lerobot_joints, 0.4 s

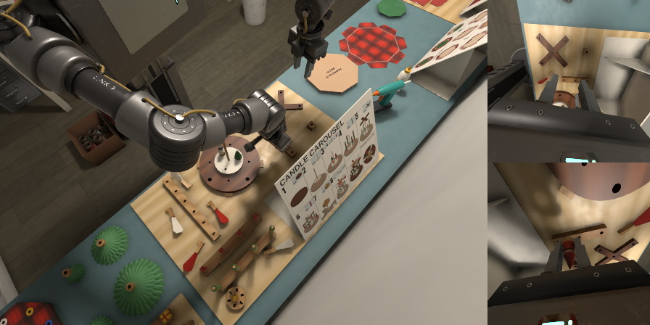R joints 80 -2 -113 79 -51 -5 -92, 496 63 101, 4 26 -97, -99 13 -1, 22. L joints 109 35 -115 122 -70 6 69, 450 240 281, 0 0 -100, 96 -28 0, 40. Torso joints 824. Base. Camera 712 -303 877, -31 28 -91, 77 63 -7
{"right_j1.pos": 80.3, "right_j2.pos": -1.9, "right_j3.pos": -113.2, "right_j4.pos": 79.0, "right_j5.pos": -50.6, "right_j6.pos": -5.2, "right_j7.pos": -92.4, "right_grip.pos": 20, "left_j1.pos": 108.7, "left_j2.pos": 34.8, "left_j3.pos": -115.0, "left_j4.pos": 122.0, "left_j5.pos": -70.1, "left_j6.pos": 5.6, "left_j7.pos": 68.5, "left_grip.pos": 36, "t1.pos": 823.8, "forward.pos": 0.0, "left.pos": 0.0, "turn_left.pos": 0.0}

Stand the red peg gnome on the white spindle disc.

{"right_j1.pos": 85.6, "right_j2.pos": 12.8, "right_j3.pos": -112.0, "right_j4.pos": 96.5, "right_j5.pos": -52.4, "right_j6.pos": -6.8, "right_j7.pos": -91.5, "right_grip.pos": 1, "left_j1.pos": 108.7, "left_j2.pos": 34.8, "left_j3.pos": -115.0, "left_j4.pos": 122.0, "left_j5.pos": -70.1, "left_j6.pos": 5.5, "left_j7.pos": 68.6, "left_grip.pos": 36, "t1.pos": 823.8, "forward.pos": 0.0, "left.pos": 0.0, "turn_left.pos": 0.0}
